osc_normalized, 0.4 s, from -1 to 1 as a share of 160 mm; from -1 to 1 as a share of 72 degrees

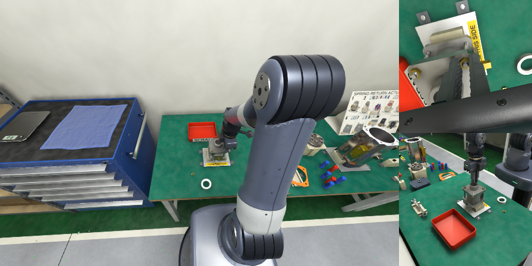R 423 -4 140, 1 0 -100, -100 -5 -1, 12. Base. Head -3 50. Camera 18 149 753, 64 -3 -77, -5 -100 0

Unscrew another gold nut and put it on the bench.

[0.000, 0.000, 0.000, -0.003, 0.003, 0.663, 0.83, 0.000, 0.000, 0.000, 0.000, 0.000]
